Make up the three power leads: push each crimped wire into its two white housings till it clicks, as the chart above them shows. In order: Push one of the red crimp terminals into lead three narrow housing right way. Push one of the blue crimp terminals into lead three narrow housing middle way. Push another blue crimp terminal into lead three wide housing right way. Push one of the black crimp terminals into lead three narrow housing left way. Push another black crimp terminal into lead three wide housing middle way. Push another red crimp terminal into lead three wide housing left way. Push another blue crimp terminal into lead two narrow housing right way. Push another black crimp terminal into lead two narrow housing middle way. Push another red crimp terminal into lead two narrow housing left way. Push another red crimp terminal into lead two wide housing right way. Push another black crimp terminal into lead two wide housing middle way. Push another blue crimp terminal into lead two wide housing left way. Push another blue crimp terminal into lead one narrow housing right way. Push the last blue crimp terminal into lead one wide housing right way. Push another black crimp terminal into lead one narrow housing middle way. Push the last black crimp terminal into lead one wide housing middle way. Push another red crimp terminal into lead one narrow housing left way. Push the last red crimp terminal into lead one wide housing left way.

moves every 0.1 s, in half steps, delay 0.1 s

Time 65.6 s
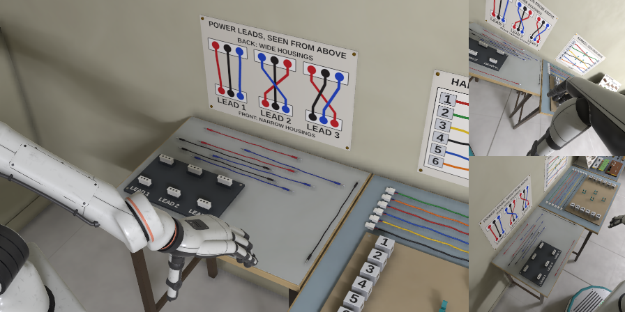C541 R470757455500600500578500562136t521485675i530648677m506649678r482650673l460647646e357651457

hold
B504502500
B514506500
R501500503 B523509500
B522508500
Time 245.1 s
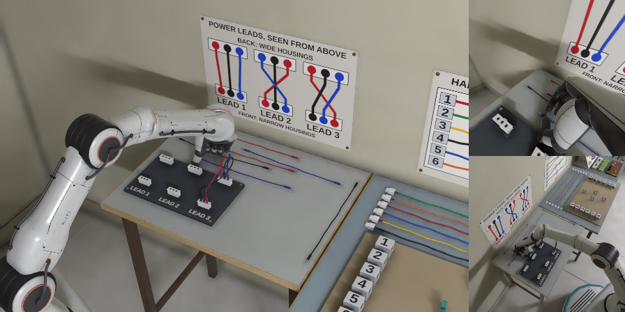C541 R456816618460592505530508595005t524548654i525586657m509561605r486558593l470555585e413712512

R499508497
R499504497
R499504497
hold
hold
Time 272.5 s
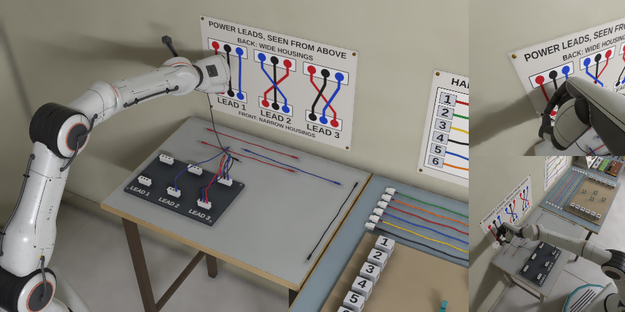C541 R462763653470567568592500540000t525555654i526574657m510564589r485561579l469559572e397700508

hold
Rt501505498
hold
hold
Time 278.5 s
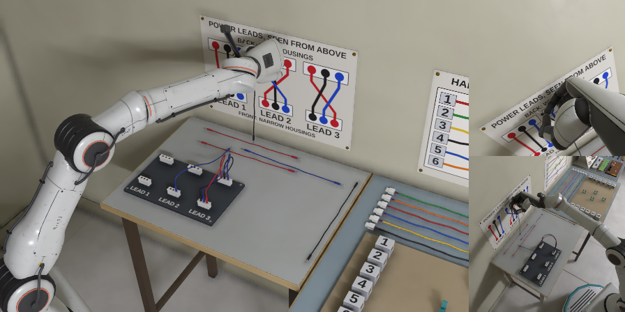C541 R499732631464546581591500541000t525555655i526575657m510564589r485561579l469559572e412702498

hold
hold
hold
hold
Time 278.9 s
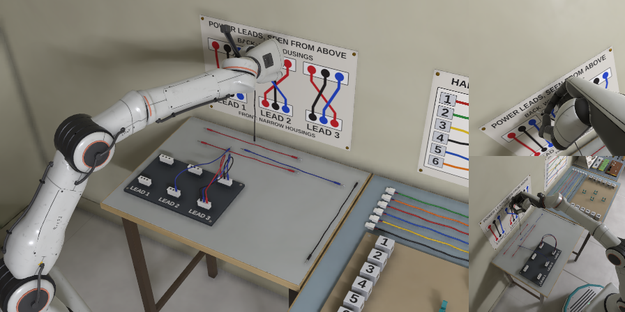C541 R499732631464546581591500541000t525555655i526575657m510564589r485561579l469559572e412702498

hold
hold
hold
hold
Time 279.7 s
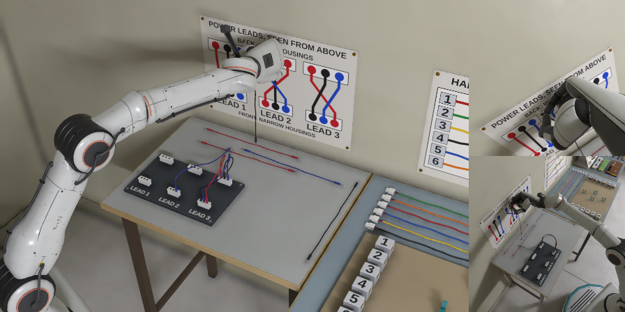C541 R499732631464546581591500541000t525555655i526575657m510564589r485561579l469559572e412702498

hold
hold
hold
hold
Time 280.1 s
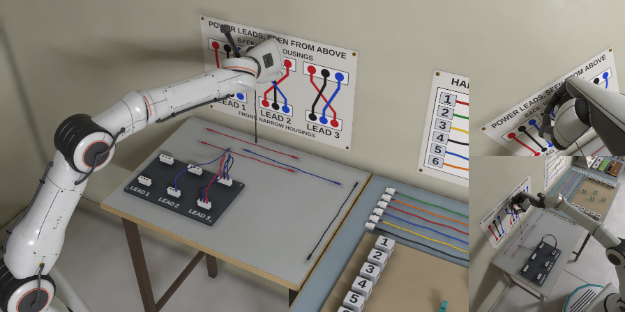C541 R499732631464546581591500541000t525555655i526575657m510564589r485561579l469559572e412702498

hold
hold
hold
hold
R500502484
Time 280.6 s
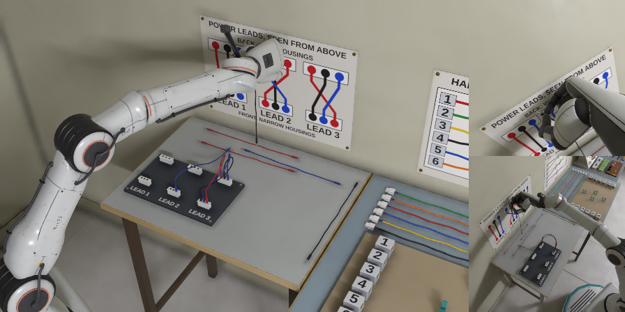C541 R499732631464546581591500541000t525555655i526575657m510564589r485561579l469559572e412702498

R503508467
R502518450
R494528443498496499500
R480542437495488497500t501506496
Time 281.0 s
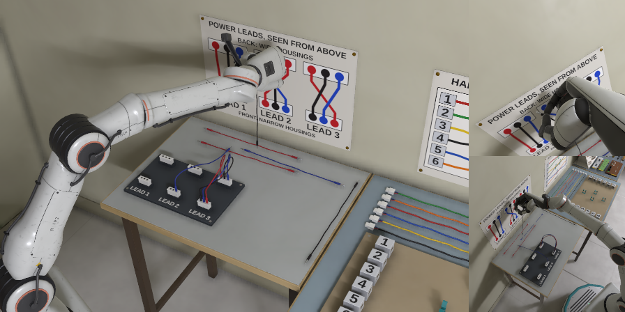C541 R499735623464546581591499540000t525555655i526575657m510564589r485561579l469559572e410699495

R463554438490478494500t501507496i501495498
R444564446486470489500t501508495
R432566454483462485500t502509495i501493497
R428568461480458486500t502510494
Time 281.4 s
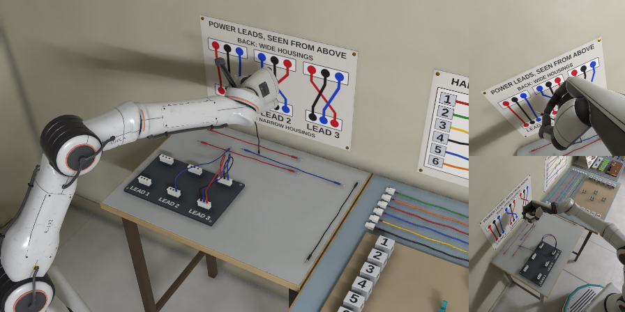C541 R489748611455554571583497555000t525555655i527575657m510564589r485561579l469559572e408696489

R426566465479458485500t502511494i502492496
R423566465480460486500
R424564464480462486500
R437550469475472476500
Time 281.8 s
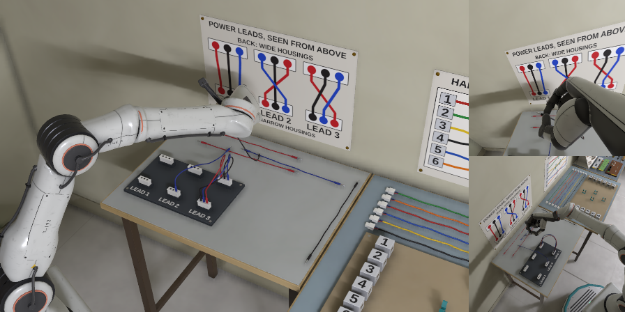C541 R473764602445568548565498576000t525555655i527575657m510564589r485561579l469559572e407695488

R448538474470480464500
R454526479468488455500
R460522481468494453500
R464518483468496453500
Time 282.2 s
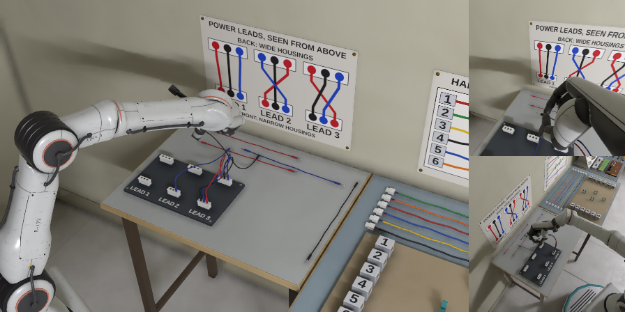C541 R463773595463589526555499584000t525555655i528575657m510564589r485561579l469559572e398690486

R468518483469498454500
R470516487473498456500
R472512488475498460500
R477512488478498463500
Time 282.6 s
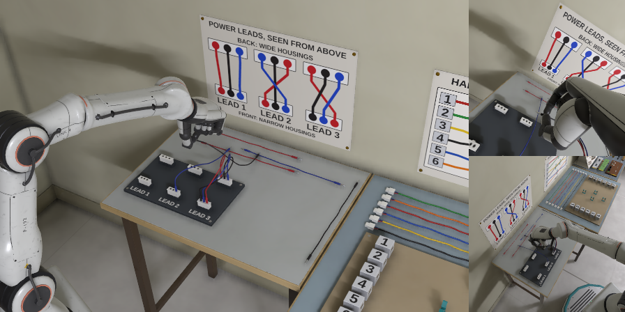C541 R458778591494600506553499585000t525555655i528575657m510564589r485561579l469559572e385685482

R478512489478498466500
R477512491480498467500
R479512492480498467500
R480514490479498469500
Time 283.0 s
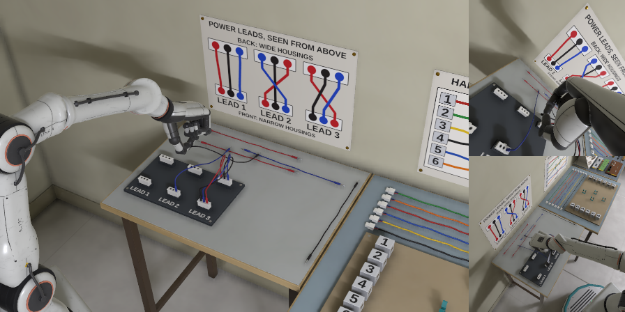C541 R455781588519598491552498586000t525555655i528575657m510564589r485561579l469559572e379684479

R480516490481500470500
R480516490480500467500
R478518489478498463500
R475522487475498460500
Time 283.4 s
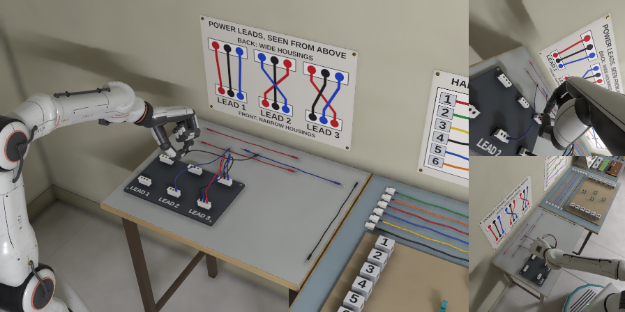C541 R452784585542588477551499586000t525555655i528575657m510564589r485561579l469559572e376684481

R473528486473500456500
R470532484471500455500
R469536482470498452500
R468538479472498453500
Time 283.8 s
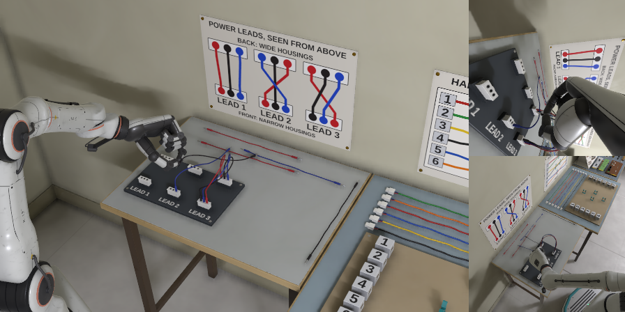C541 R447789581567564462550499587000t525555655i528575657m510564589r485561579l469559572e374686489

R467542478476500462500
R469538477481500473500
R481524484489500484500
hold
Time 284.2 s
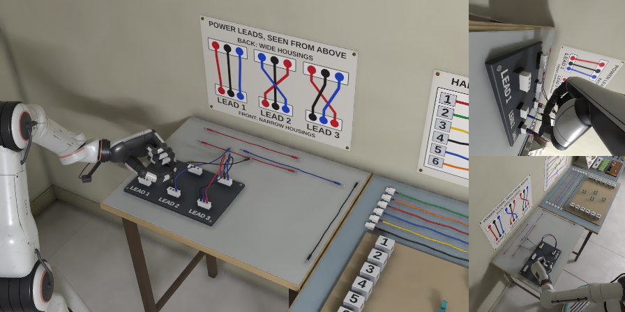C541 R441796576581539456548500588000t525555655i528575657m510564589r485561579l469559572e371691502

R499500497
Rt502508495i500495497m500500499
Rt501505497i499497499
hold
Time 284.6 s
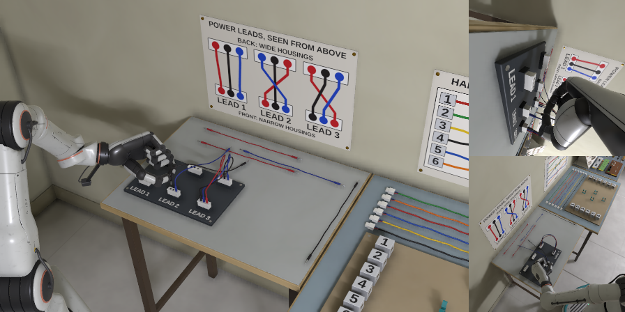C541 R441797576581538455548500587000t525555655i527575657m510564589r485561579l469559572e371692504

hold
R502500497m500500501
R501504494498502496500
R502508492497502493500
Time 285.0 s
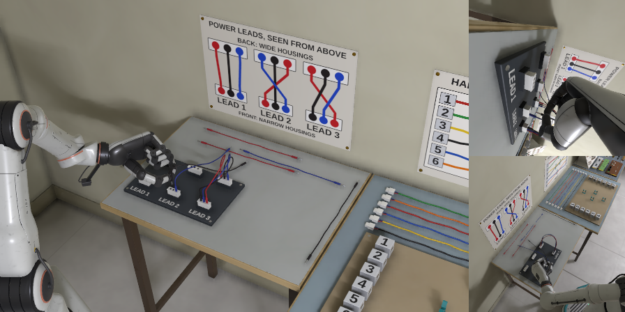C541 R441797576581537455549500587000t525555655i526575657m510564589r485561579l469559572e371692504

R502508492
R502508492
R501508494
R502506497
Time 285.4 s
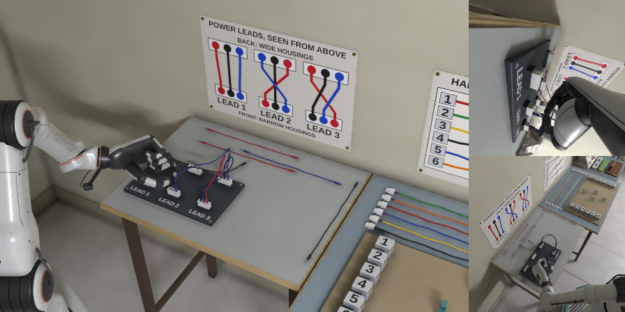C541 R442799574582535454549500587000t525555655i526575657m510564589r485561579l469559572e371693506

R501504498
hold
R498502499
R499504497
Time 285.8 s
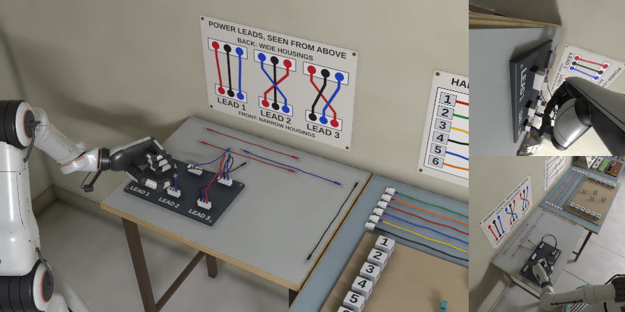C541 R442800574582535454549500587000t525555655i526575657m510564589r485561579l469559572e371694507

R501504498
R501502498
R499502497
R499504497
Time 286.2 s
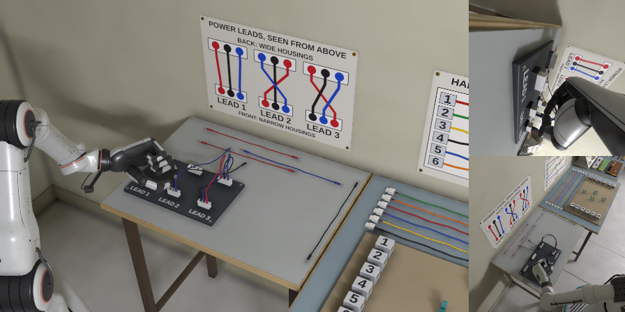C541 R442801574582535454549500587000t525555655i526575657m510564589r485561579l469559572e371694508

hold
R501502498
Rt502507497i501495498
R499502497t502508496i501494497
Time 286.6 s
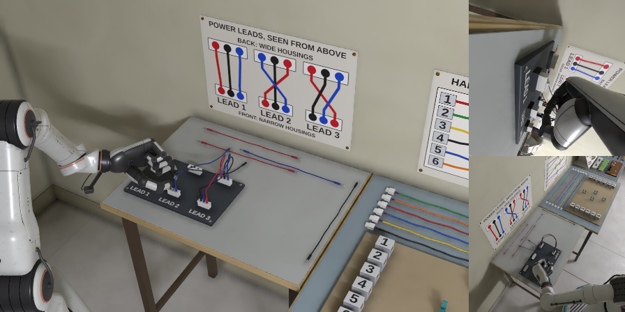C541 R442802574582535454549500587000t525555655i526575658m510564589r485561579l469559572e371694509

R501498498t502509495i502493496
R501498498
Ri501493496
hold
